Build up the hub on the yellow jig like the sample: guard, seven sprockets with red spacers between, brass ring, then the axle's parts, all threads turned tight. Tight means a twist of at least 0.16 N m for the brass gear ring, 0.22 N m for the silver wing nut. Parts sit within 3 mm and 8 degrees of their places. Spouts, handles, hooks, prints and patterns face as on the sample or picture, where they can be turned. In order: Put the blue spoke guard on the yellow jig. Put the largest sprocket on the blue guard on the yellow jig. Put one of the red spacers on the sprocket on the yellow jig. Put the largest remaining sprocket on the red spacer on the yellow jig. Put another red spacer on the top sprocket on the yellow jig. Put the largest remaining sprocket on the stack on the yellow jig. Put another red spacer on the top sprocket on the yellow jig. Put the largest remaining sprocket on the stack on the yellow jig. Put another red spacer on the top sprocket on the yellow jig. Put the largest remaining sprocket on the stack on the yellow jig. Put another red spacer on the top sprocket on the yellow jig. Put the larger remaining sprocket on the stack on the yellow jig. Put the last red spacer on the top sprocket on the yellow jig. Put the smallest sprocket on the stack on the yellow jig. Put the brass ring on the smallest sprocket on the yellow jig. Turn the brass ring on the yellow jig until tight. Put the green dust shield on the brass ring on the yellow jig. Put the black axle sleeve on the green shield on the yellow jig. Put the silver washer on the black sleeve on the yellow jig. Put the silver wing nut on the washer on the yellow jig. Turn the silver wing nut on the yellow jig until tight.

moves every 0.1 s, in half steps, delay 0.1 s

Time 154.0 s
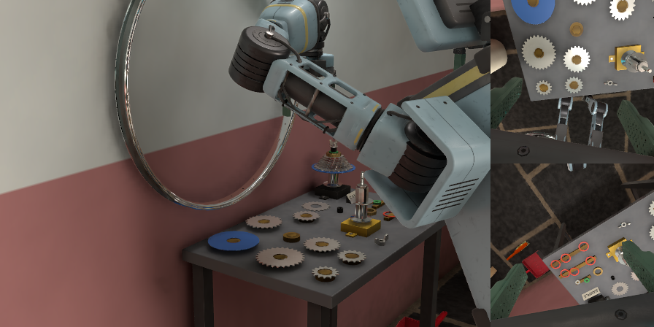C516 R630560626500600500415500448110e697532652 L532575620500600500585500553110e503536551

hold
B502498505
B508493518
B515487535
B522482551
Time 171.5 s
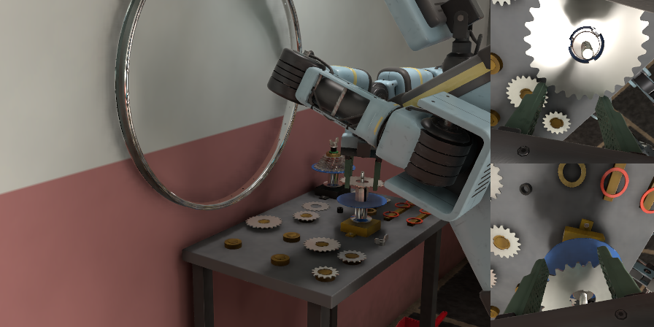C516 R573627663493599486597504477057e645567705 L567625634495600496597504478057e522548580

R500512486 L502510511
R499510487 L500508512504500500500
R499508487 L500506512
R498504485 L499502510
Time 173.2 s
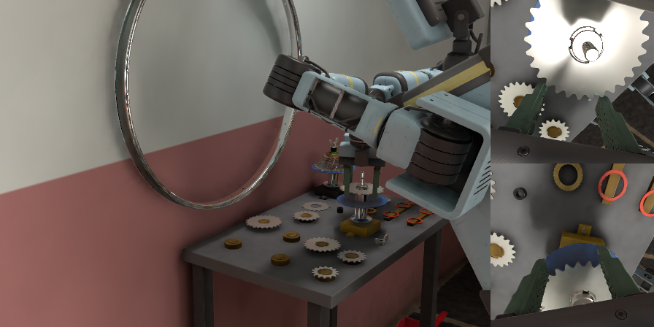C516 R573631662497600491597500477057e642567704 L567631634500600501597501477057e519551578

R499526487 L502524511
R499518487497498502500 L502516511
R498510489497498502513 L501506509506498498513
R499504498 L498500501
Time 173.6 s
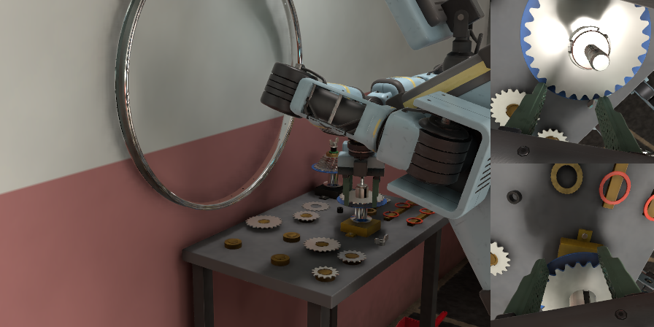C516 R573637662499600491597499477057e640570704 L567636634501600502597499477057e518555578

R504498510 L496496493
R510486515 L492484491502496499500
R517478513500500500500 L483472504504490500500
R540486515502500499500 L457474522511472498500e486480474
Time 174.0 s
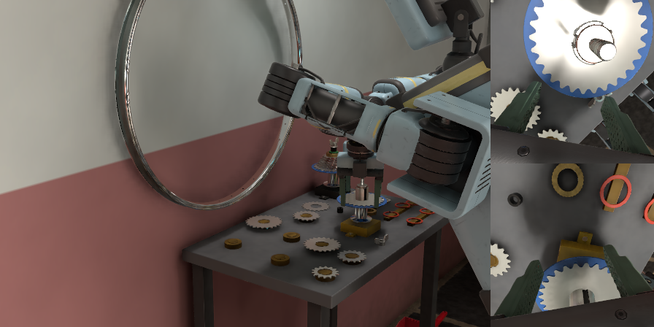C516 R574636664498599490597499477070e643570705 L566635633502600504598499479070e517554576

R561502521504500500485 L431482537516454499500
R569532523506500498500 L412490549520442502500
R563556521508500497500 L406496550523438502538
R551570517508500497500e539520501 L402502550524436504500
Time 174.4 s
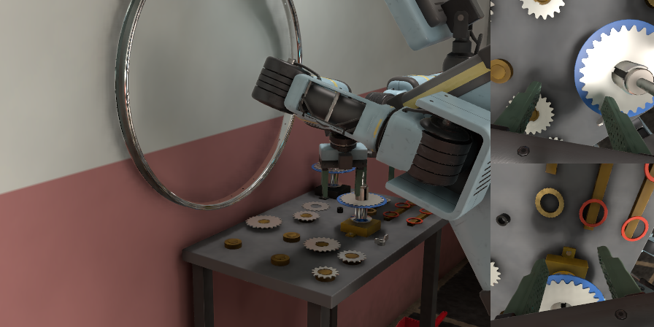C516 R587638668499600493597499477055e657572706 L550631642498598517599499515072e512551569

R536568512 L401504549521434508500
R521552508503500498500 L403514545522434512500
R512536504 L406526543521432515500e512510523
R506520501 L413540534518432517500e520518535
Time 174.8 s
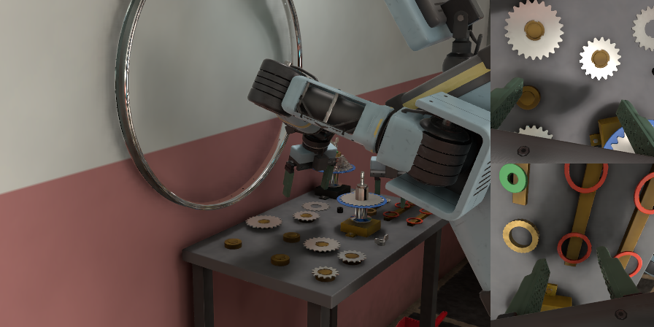C516 R594651671500600497597499477055e660576706 L529633652480594528580499560108e513553571

L418550528516432518500e527528547
L427562520513436520500e530544552
L440562514510444520500
R500500500 L459556507507456515500
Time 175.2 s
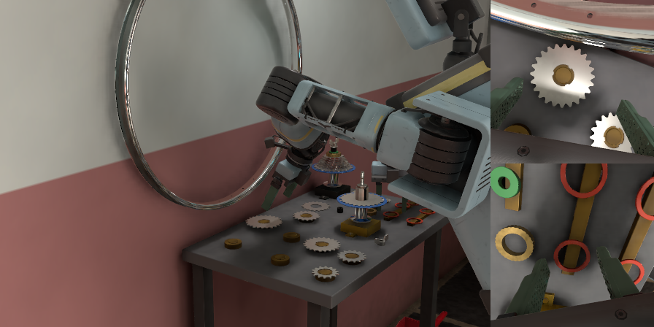C516 R595653671501600497597499477055e660576706 L513642657458588523547499588108e517558578

L476536503505472511500
L491518501502486506500
hold
hold
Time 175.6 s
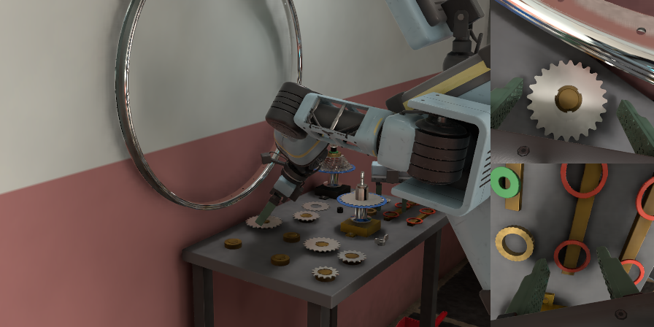C516 R595653671501600497597499477055e660576706 L507651658447583515525499597108e522566585

hold
R500512500503500501500 L500500500
R499520498506500501500
R499518498506500501500
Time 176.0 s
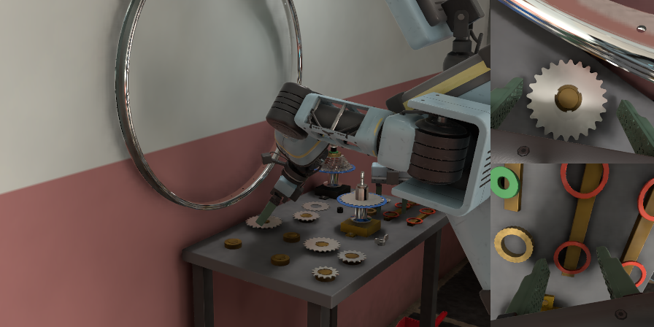C516 R595655671500600499597500477055e659577706 L507651658447583515525499597108e522566584

hold
R500502500
hold
R500500500500500500474
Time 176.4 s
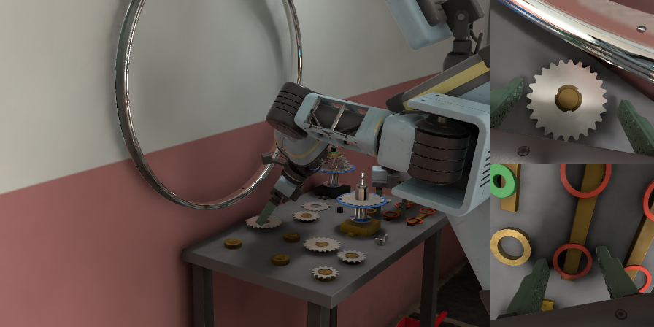C516 R595656671500600500597500477055e659578706 L507651658447583515525499597108e522566584

hold
hold
hold
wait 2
R500490500
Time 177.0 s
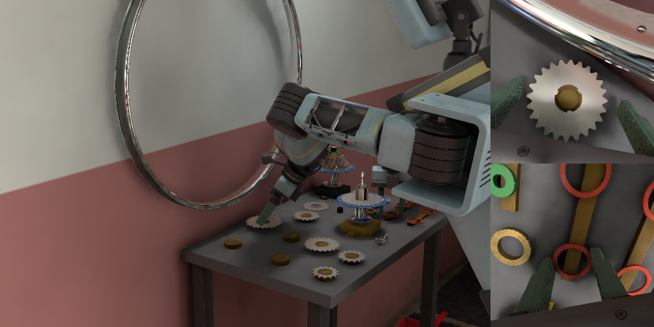C516 R595656671500600500597500477042e659578706 L507651658447583515525499597108e522566584

R500472500
R500450500
R500432500
R500422500
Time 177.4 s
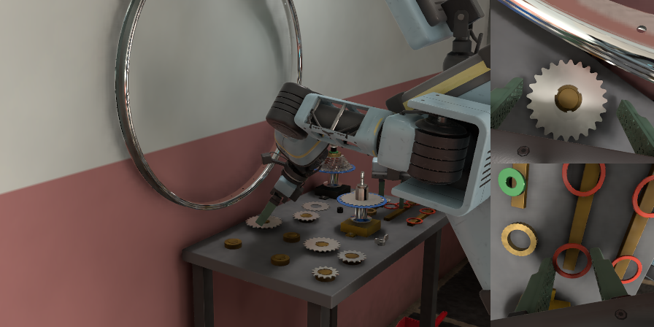C516 R595646671500600500597500477042e661574706 L507651658447583515525499597108e522566584

R500416500
R500408500501500497500e506458498 Le499500498
R501402502e506454494
R485406488e481456496
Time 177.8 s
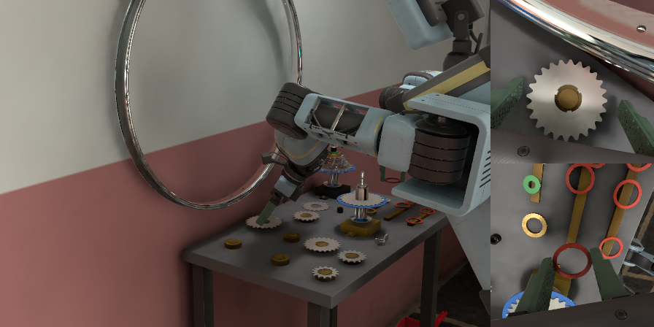C516 R595629671500600501597500477042e662568706 L507651658447583515525499597108e522566584

R461420465e446460497
R439444444e410462493
R426474431e392468486
R421496427e387478479
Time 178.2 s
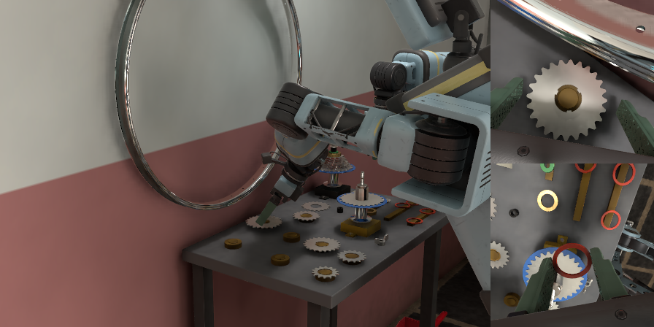C516 R583614660501600501597499477042e646557704 L507651658447583515525499597108e521567584

R419506428e391488474
R439524444e417502477
R467546471
R490556492
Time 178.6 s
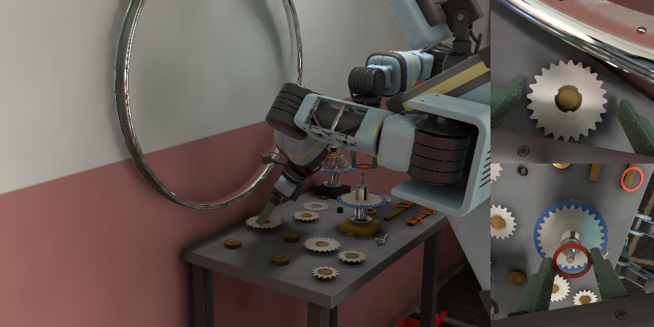C516 R570617649501600501597499477042e629556699 L507651658447583515525499597108e522566584

R500550500
R500534500
R500516500
hold
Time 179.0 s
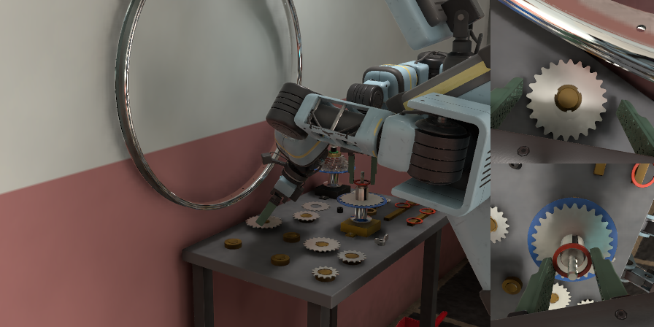C516 R570626648501600501597500477042e626561699 L507651658447583515525499597108e522567584

hold
R501506502498500501500 L494512499497500499500
R501512502497500502500 L489522498496500498500
R500516500 L492520498498500497500
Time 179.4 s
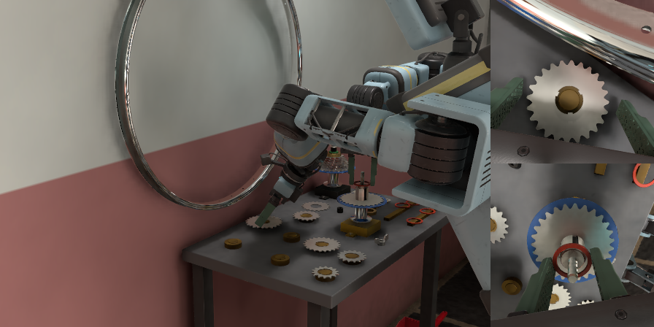C516 R570627649500600500597500477042e627562700 L506653658447584514525500597108e522567585

R500518500 L496510500499500498474
R500524500 L498502501500500500500
R500532500 L500500500
R500534500e494510499
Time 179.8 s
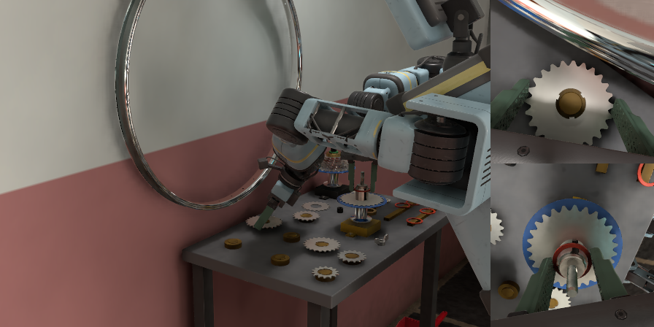C516 R570632649500600499597500477042e627565700 L506655658448584513525500597095e522569585

R500528500500500500514
R500514500
hold
hold
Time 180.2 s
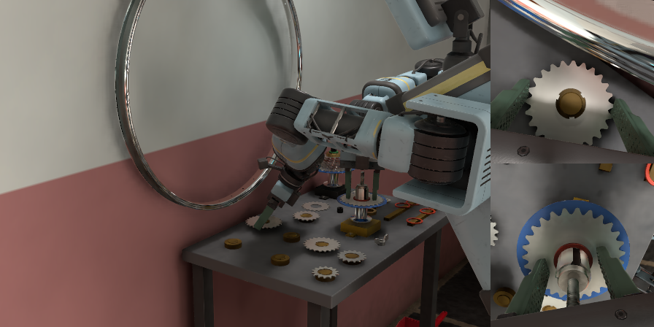C516 R570636649499600499597500477055e626567700 L505655658448584513525500597094e521569585

R502500499
R500484500
R500462500
R501432502
R501410502 L502498499
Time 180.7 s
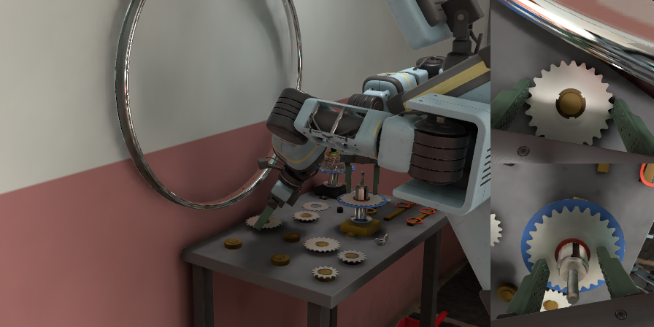C516 R570628649499600499597500477056e627563700 L505655658448584513525500597094e521569585

R510400505e523448499 L508484497
R525402513e537450503 L518466495500502500500
R550422527e564464511 L532446494500506500500
R575448540 L541432493500512500500
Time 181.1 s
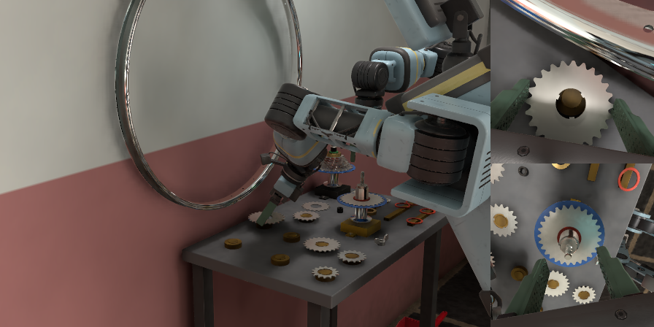C516 R575608652499600499597501477056e636553701 L509648657448584515527500596094e521564583

R590476549 L547426492498520501500
R597492552 L551422494499528503500
R597500552 L556418495499538503500
R597502552e629526498 L563414495499546503500
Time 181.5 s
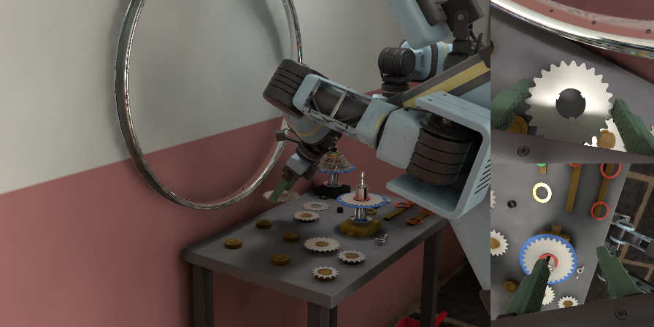C516 R593605661499600499597501477056e654555704 L518633656450584523543500590094e520554580

R596504550502500499500 L572418494500552504500e501432464
R593512550 L580428492500558504500
R581536546 L593442490500560504500
R566564536 L602460490502560503500
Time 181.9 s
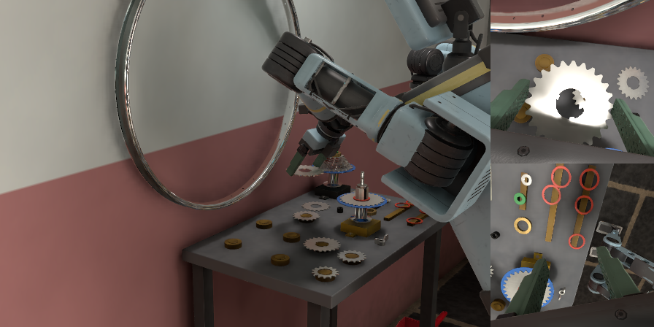C516 R614607672499600499597501477056e682562701 L535616654461582542575502566094e520540572

R540588522 L608480488502558503500
R515602509 L611494484503554501500e510486501
R504608502 L611504484503552501500
R501608502 L597514486503546501500
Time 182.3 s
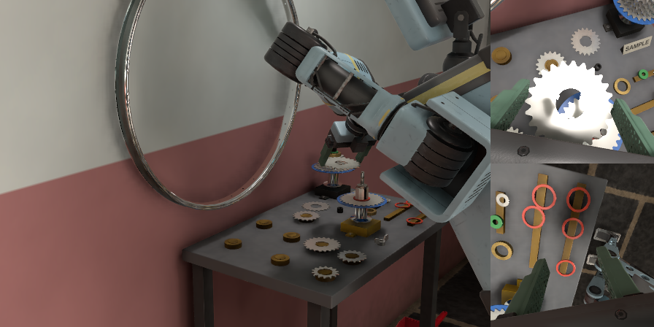C516 R621627676500600499597500477056e695571697 L559612651480580557596503529094e521535570

R500604500 L563536491500530500500
R499594498 L524552497500512500500
R497570499 L503554498
R498546501e487504506 L499542498
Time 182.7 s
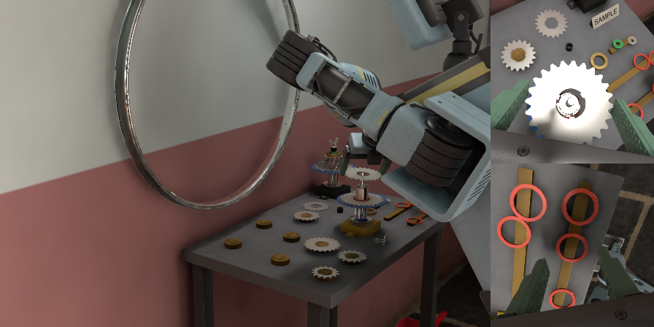C516 R621649676500600499597500477056e694576698 L570620650491579560599503511094e522539574

R500522500 L500522500500500500500
R500506500500500500500 L500506500
hold
hold
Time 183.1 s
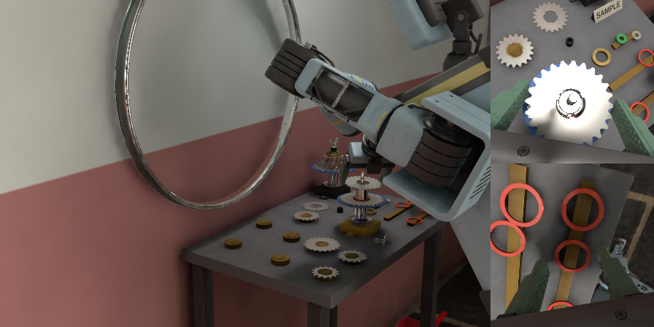C516 R621653676500600499597500477056e692577698 L570625650491579560599503511094e521543576

R502510499 L498502501502500499500
R502520499 L499504503504500500500
R500518500 L499510503
R498508501502500499474 L500512500
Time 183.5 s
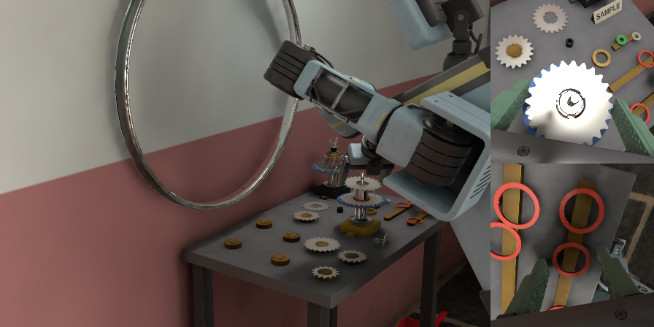C516 R621656676500600499597500477056e691577699 L570626650491578562599502511094e520545576

L500510500
L500506500
L499502503
L498500504
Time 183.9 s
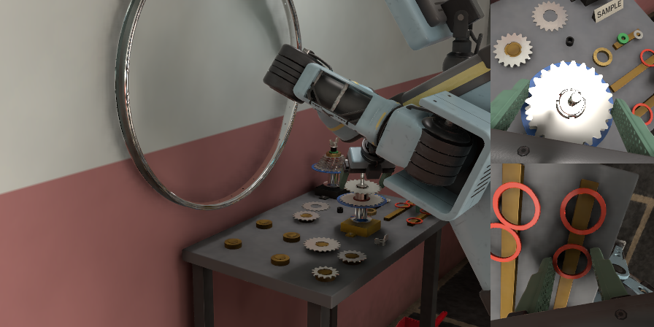C516 R621656676501600500597499477042e690578699 L570627650491578562599503511094e520546577

L498502504
L498502504
L498504504494500499500
L498506501490500495500e504490500
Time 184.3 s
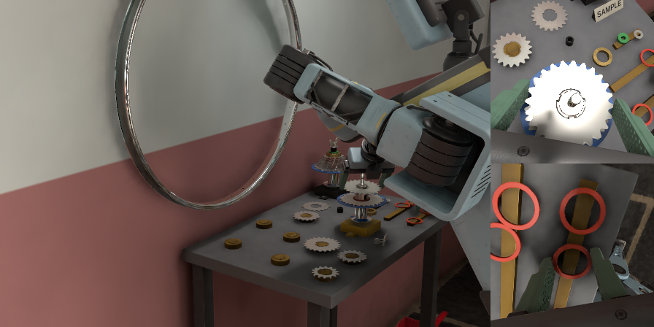C516 R621656676501600500597499477042e690578699 L570628650491579561599502511094e520546577

hold
hold
hold
R499484498 L498514501497500499500
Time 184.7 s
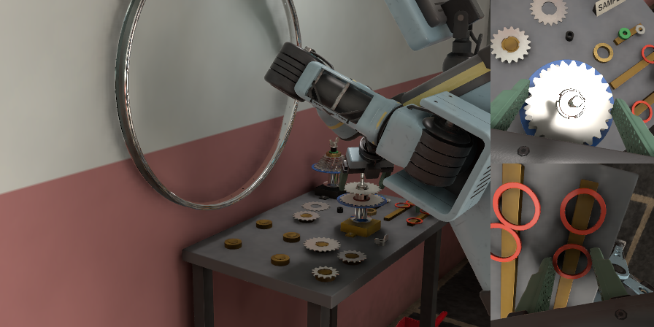C516 R621656676501600500597499477042e690578699 L570629650493581558599500511094e521545577

R495466496 L498526501494500499500
R482448490 L498530501494500499500
R468436483 L500524500497500499514
R451430474 L500514500
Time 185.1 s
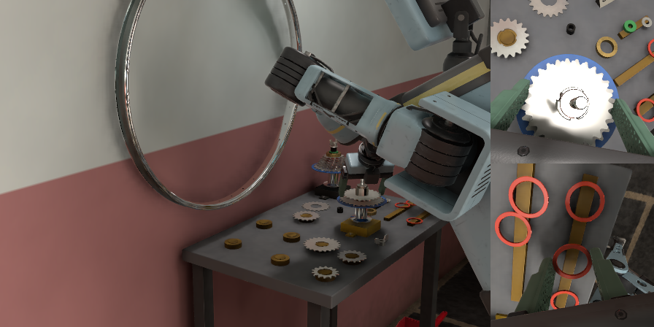C516 R619647674500600500597500477042e690576699 L570634650494583555599500511094e521548578

R439432468e423466528 L500502500
R434432464e408462523 L500484500
R434432464e410462519 L500462500
R433434462497502499500 L500436500
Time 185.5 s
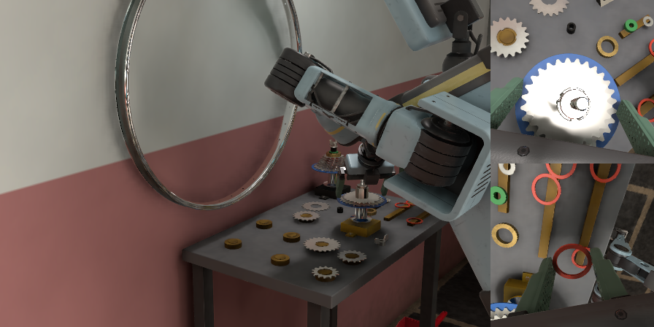C516 R604630666501600500597499477042e669568705 L569631651494583555599500511108e521546578

R433436465 L497426495497500499500
R429436462 L478438473490500499500
R427446459 L459468450480502498492e481460448
R420460456 L443508437475504497500e472484449
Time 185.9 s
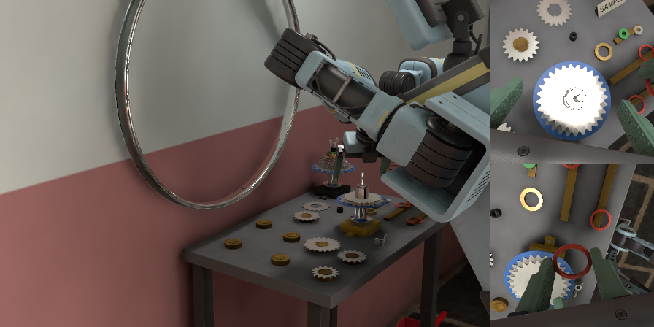C516 R591618659501600499597499476042e655562705 L566619647494586550599500511108e520538572

R417474455 L438542433470504498500
R421496458e410488477 L443564432467506497500
R433518465e423496476 L448572436470506498500
R458540479 L451580441470504498500
